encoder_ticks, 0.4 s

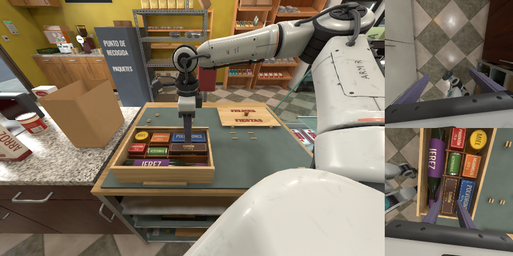R joints -43 129 48 108 -64 80 -6, 427 -279 154, 0 0 -100, 76 -65 0, 45. L joints 116 118 -99 132 -89 108 -104, 216 466 94, 0 0 -100, 87 -50 0, 128. Torso joints 371. Base. Head -40 38. Camera 136 -55 473, 60 -51 -62, -64 -77 0
1559,3516,2591,3278,1314,2953,1984,45,3365,3388,923,3555,1035,3280,865,128,371,0,0,2048,1593,2481

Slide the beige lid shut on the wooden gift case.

1565,3511,2590,3287,1312,2954,1989,45,3366,3392,926,3558,1036,3282,863,128,371,37,-2,1990,1594,2481
